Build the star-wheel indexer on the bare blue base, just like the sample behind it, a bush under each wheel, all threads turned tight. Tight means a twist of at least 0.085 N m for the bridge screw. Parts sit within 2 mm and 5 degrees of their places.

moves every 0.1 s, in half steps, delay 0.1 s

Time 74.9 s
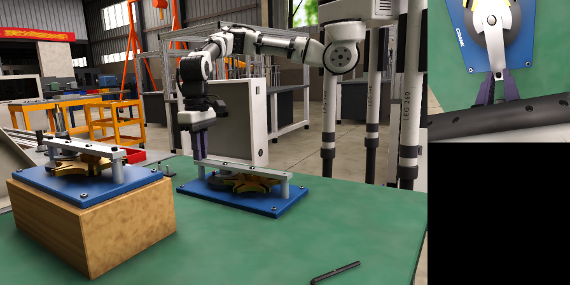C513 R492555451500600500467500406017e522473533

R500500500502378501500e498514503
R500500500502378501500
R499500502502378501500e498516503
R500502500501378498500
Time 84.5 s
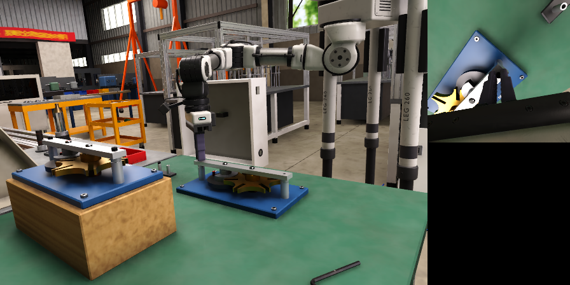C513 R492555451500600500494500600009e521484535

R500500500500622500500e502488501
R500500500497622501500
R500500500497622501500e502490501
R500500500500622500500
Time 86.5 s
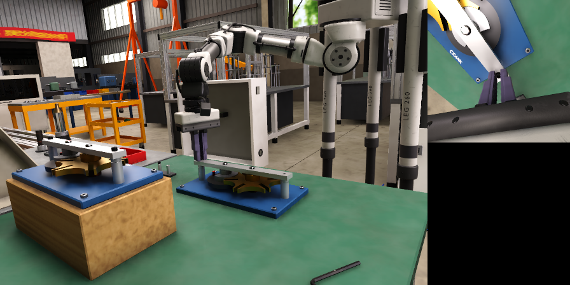C513 R491555451500600500405500468009e522470531

R501498498500572500508
R500498500500528500500
hold
hold
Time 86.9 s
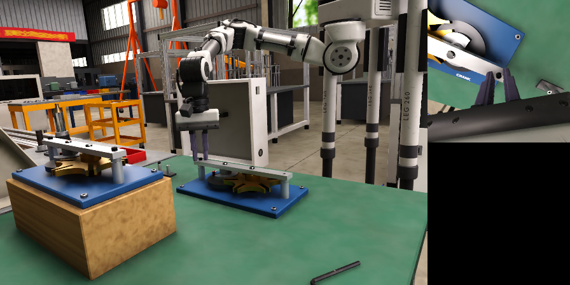C513 R492555451500600500400500500017e523467530

hold
R500500500
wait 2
R500500500500452500500
R500502500500404500500e497518508
R500502500500382500500
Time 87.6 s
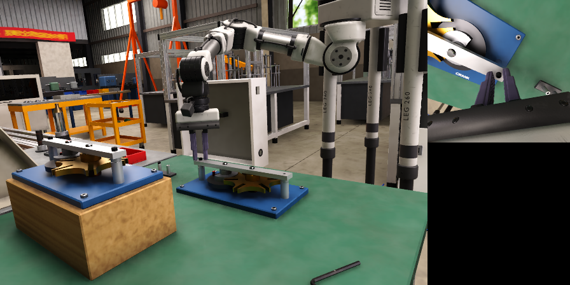C513 R492555451500600500403500477017e523469531

R500500500502380501500e496524507
R500500500502378501500e497520505
R500502500502378501500
R500500500502380501500e497520505
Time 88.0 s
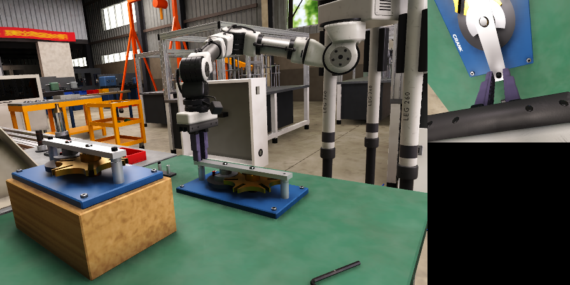C513 R491555451500600500455500411017e522474533

R500500500501380498500e498514503
R500500500501380498500
R500502500502380501500e498516503
R500500500502380501500
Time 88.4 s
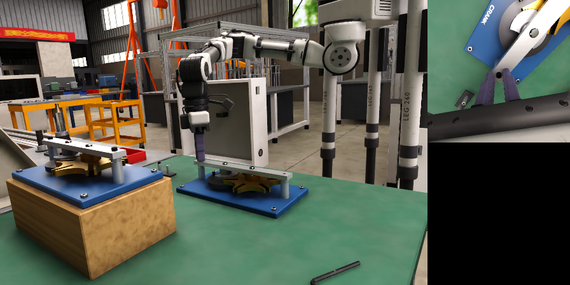C513 R491555450500600500539500408017e521477534

R502500501502380501500e500512504
R500500500500380500500
R500500500500380500500e499510502
R500500500502380501500
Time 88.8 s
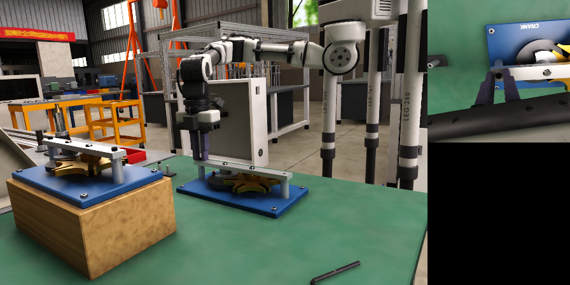C513 R491555451500600500596500471017e521480535

R500500500502378501500e498508499
R500502500502378501500
R500500500500380500500e498508499
R500500500500380500500
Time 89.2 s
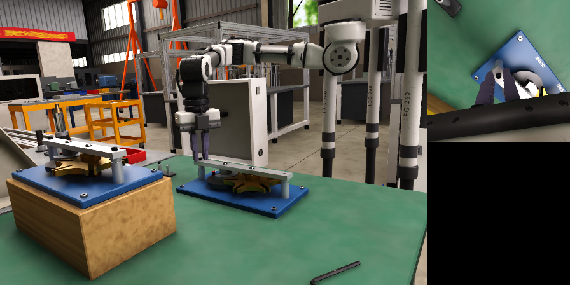C513 R491555451500600500583500556017e521483535

R500500500502380501500e498510499
R500502500502380501500e501508503
R500500500502380501500
R500498500500380500500e501506503
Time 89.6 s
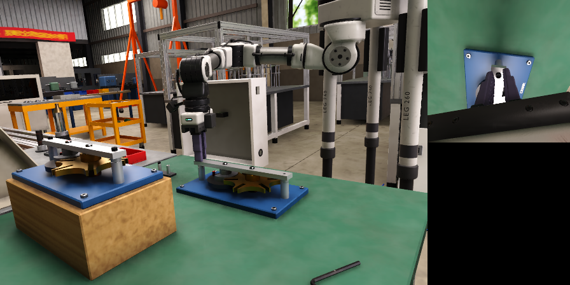C513 R491555451500600500511500599017e521485535

R500500500500386500484
R500500500500428500500
R500500500500472500500
hold
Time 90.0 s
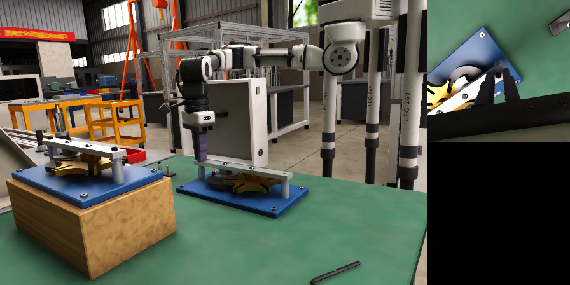C513 R491555451500600500449500586014e521486536

hold
hold
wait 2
R500500500500550500500e499490494
R500500500500598500500
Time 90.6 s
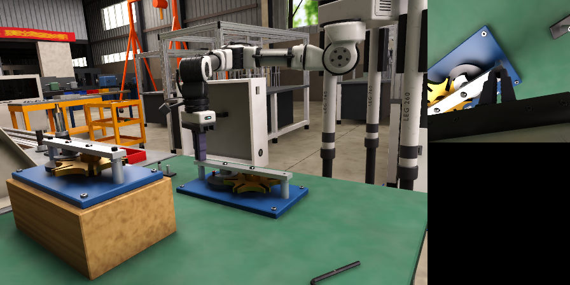C513 R491555451500600500451500587009e521485536

R500500500500618500500e499490494
R500500500500620500500
R500500500498620499500e501488498
R500500500498620499500
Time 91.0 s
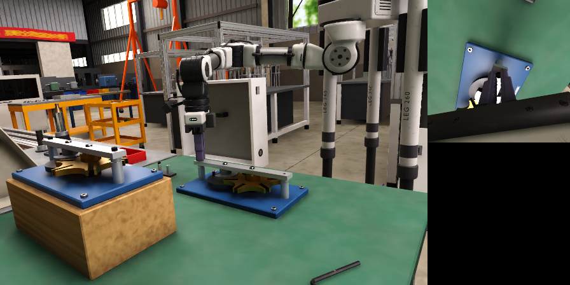C513 R491555450500600500534500594009e521484535

R500500500500620500500e501488498
R500500500500620500500
R500500500500620500500e501486498
R500500500498620499500
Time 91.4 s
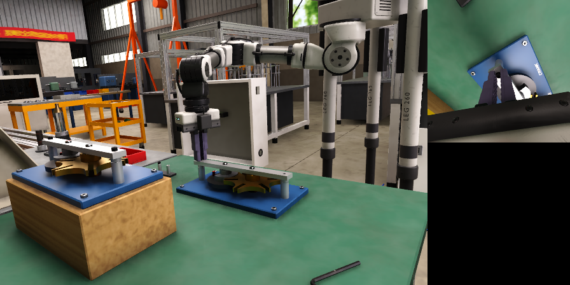C513 R491555450500600500594500535009e521482535

R500500500498622499500e501486498
R500500500498622499500
R500500500500620500500e502482497
R500500500500620500500
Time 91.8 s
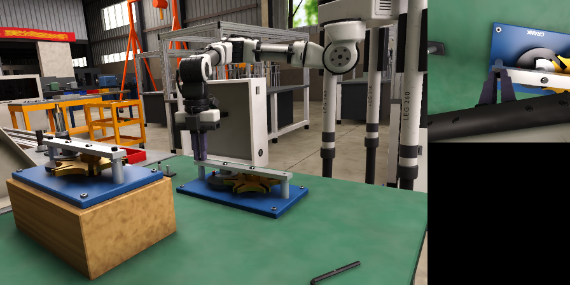C513 R491555450500600500586500450009e521479534

R500500500498620499500e502484497
R500500500498620499500
R502500501498620499500e502482497
R500500500500622500500
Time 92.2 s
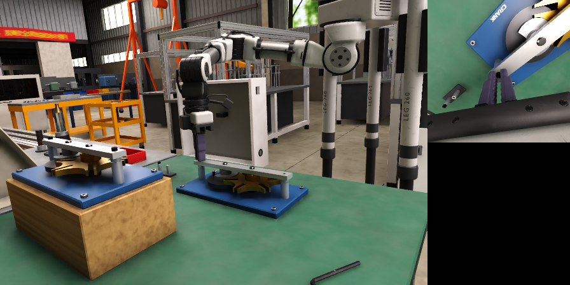C513 R491555451500600500518500402009e522476533

R500500500500622500500e502482494
R500498500500622500500
R500498500497620501500e505476496
R500498500497620501500
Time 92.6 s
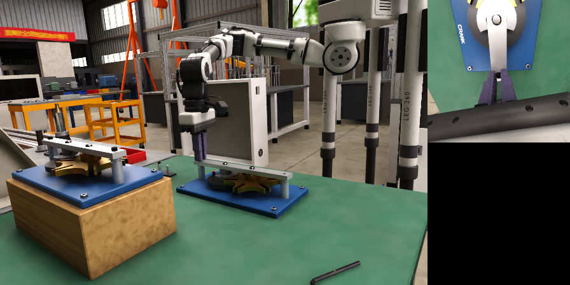C513 R492555450500600500435500424009e522472532

R500498500498622499500e504476490
R500498500500614500513
R500498500500572500500
R500498500500528500500
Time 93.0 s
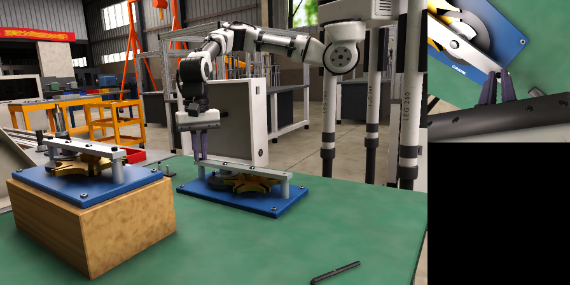C513 R492555451499600500400499495010e523468531

hold
hold
R500502500
hold
hold
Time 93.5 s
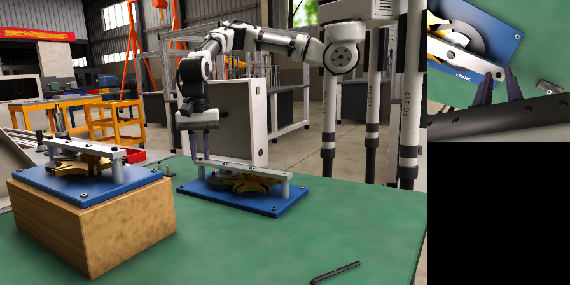C513 R491555451500600500400500500022e523468531

hold
R496484502500486500500
R490468508500470500500
R475466524500444500500e509494520
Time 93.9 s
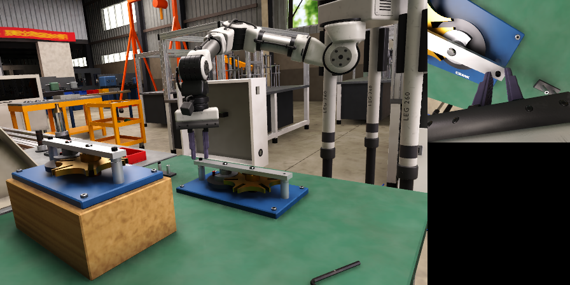C513 R491552451500600500401500490022e523468532

R459474538500420500500e507506526
R448486548500410500500e505518529
R448494548502408501500e503524525
R448498548502406501500e502524520
